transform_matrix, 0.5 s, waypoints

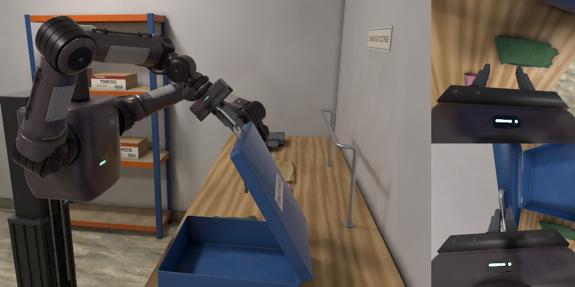R 529 -37 447, 71 0 -70, -70 0 -71, 10. L 557 288 144, 0 0 -100, -99 -17 0, 55. Base. Camera 664 -1049 674, -18 95 -26, 98 19 0
right matrix: -0.005 -0.704 0.710 0.529 -1.000 0.002 -0.005 -0.037 0.002 -0.710 -0.704 0.447; gripper: 0.010
left matrix: 0.170 -0.985 0.001 0.557 -0.985 -0.170 0.002 0.288 -0.002 -0.001 -1.000 0.144; gripper: 0.055
base: 0.000 0.000 0.000

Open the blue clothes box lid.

right matrix: -0.014 -0.704 0.710 0.514 -1.000 0.010 -0.010 -0.039 0.000 -0.710 -0.704 0.447; gripper: 0.007
left matrix: 0.170 -0.985 0.002 0.556 -0.985 -0.170 0.003 0.288 -0.002 -0.002 -1.000 0.144
base: 0.014 0.000 0.000
